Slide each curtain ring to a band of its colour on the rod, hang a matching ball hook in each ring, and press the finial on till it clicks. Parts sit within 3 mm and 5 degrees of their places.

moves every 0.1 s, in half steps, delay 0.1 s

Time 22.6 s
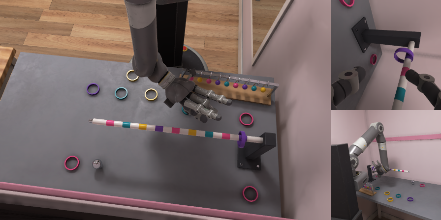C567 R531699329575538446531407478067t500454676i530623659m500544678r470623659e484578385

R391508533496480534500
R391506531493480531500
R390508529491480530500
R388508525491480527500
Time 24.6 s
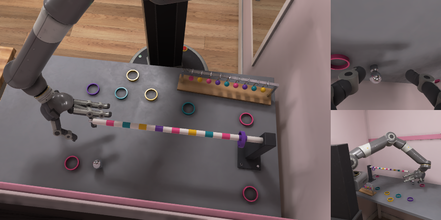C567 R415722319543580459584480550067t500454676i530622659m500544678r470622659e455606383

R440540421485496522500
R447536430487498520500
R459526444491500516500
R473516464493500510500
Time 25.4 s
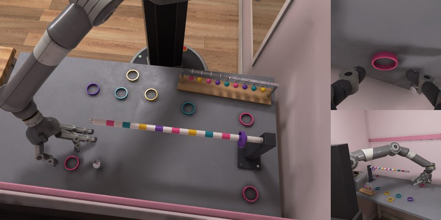C567 R402731302532582453584498554067t500454676i530622659m500544678r470622659e450624382

R507516490
R512532481
R516538477
R515532481
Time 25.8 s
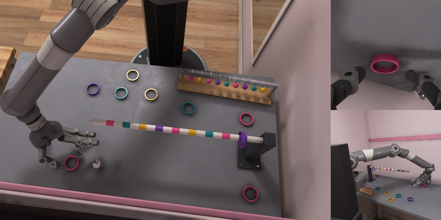C567 R403735299532582453584498554067t500454676i530622659m500544678r470622659e450627382

R509518490
hold
hold
R500502500
R500502500500500500500
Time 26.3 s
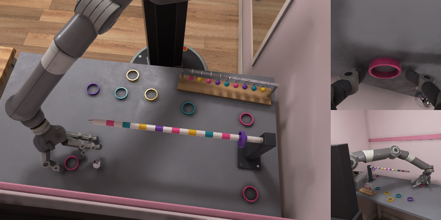C567 R405738297532582452584498554066t500454676i530622659m500544678r470622659e451631381

Rt500504500i500502498m500496500r500502498
Rt500505500m500495500
Rt500505500m500495500
Rt500505500i500503497m500495500r500503497
Rt500505500m500495500
Rt500505500m500495500
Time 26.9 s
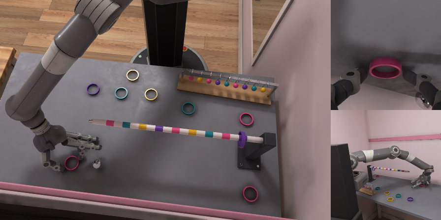C567 R405738297532582452585499553057t500458676i530621660m500538678r470621660e451631381

Rt500505500m500495500
Rt500506500m500499500
Rt500503499i500503497m500496499r500503497
Rt500504499i500499500m500493498r500499500
R501498501i500497502r500497502
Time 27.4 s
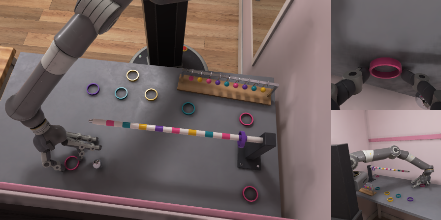C567 R405738297532582452584499553051t500461676i530619662m500535678r470619662e451631381

R502476507501502496500t500505499i500497502m500493499r500497502
R504450517502504491500i500499501r500499501
R508444548506508481500
R511452580511512470500
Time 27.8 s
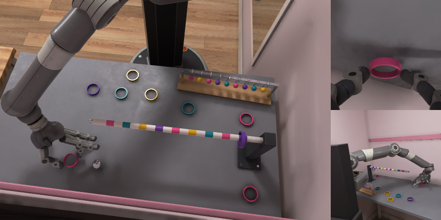C567 R405731300534581452586494551050t500461676i530612667m500534678r470612667e451626381

R512456597514516458500
R513456604515518454500
R516456604515518454500t500504499i500499500m500495499r500499500
R516456601516518455500t500504500m500496500
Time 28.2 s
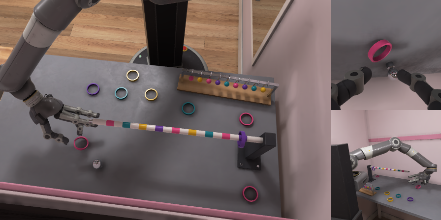C567 R409721322551573454585463537041t500465675i530615666m500529677r470614666e445613388

R512466579514514464500t500503501i500511491m500497501r500511491
R506484535506506481500t500503501m500498501
R502498507t500504501m500497501
Rt500505500m500496500
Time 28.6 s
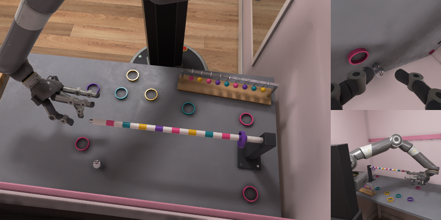C567 R411715334561564454579445527034t500468676i530623658m500525678r470623658e439607395

Rt500505500m500495500
Rt500505500m500495500
Rt500505500m500495500
R501500499t500505500m500495500
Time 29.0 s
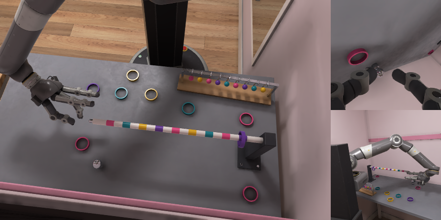C567 R411715334561564454579444527023t500474676i530624658m500520678r470624658e438607395

Rt500505500m500495500
Rt500505500m500495500
Rt500505500m500495500
Rt500505500m500495500
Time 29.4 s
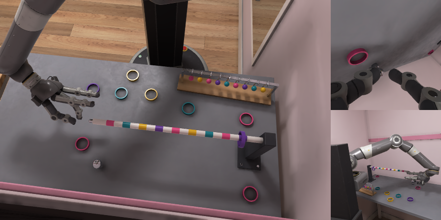C567 R411715334561564454579444527010t500480676i530624658m500513678r470624658e438607395

Rt500505500m500495500
Rt500505500m500495500
Rt500499500m500506500
R499500499498500509500t500489500m500516500
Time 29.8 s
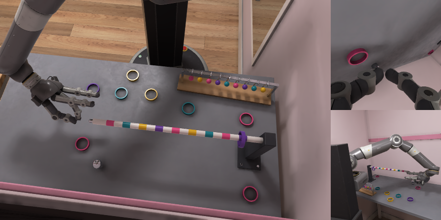C567 R411715334561564454579444527001t500485676i530624658m500509678r470624658e438607395

R496502496495498517500t500480500m500524500
R495500485494498524500t500474500m500527500
R493498475494496530500t500478500m500522500
R493502461493494537500m500513500
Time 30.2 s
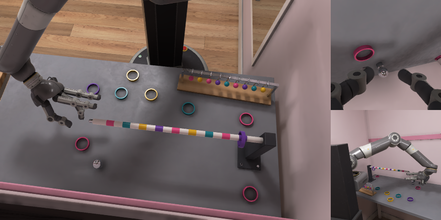C567 R410716332552571452585457530048t500464676i530624658m500535678r470624658e443604393

R496512451493492540500
R505536459492494539500
R507558474492496536500
R508560491493498529500
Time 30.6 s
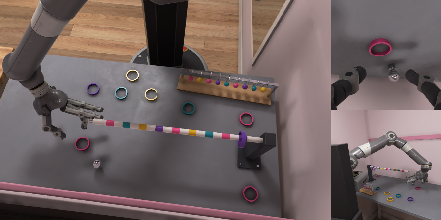C567 R409723322531581450592488537066t500454676i530624658m500544678r470624658e456601384

R508548497494500522500
R506530500
R503510500499500504500
hold
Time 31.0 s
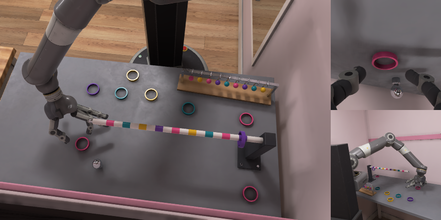C567 R410730322523582447593498538066t500454676i530624658m500544678r470624658e459603381

hold
R507516490
R510532480501500499500
R512538475
